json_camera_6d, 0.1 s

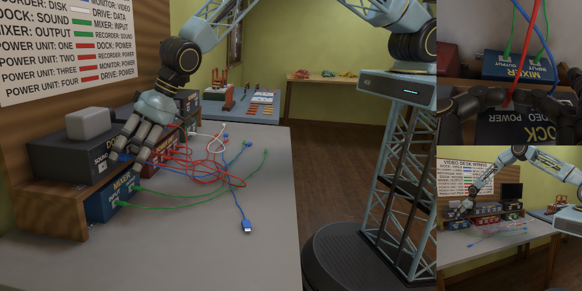R -219 17 733, -45 87 21, -1 23 -97, 6, tips 0 -16 156, 30 94 176, 0 13 159, -30 95 176. Camera 421, 2 -93 -35
{"arm": {"position": [-0.219, 0.017, 0.733], "rotation": [0.893, 0.439, 0.098, -0.007, 0.230, -0.973], "gripper": 0.006, "thumb": [0.000, -0.016, 0.156], "index": [0.030, 0.094, 0.176], "middle": [0.000, 0.013, 0.159], "ring": [-0.030, 0.095, 0.176]}}

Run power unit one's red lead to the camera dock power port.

{"arm": {"position": [-0.220, 0.017, 0.734], "rotation": [0.895, 0.435, 0.100, -0.004, 0.230, -0.973], "gripper": 0.005, "thumb": [0.000, -0.017, 0.156], "index": [0.030, 0.094, 0.176], "middle": [0.000, 0.011, 0.158], "ring": [-0.030, 0.095, 0.176]}}
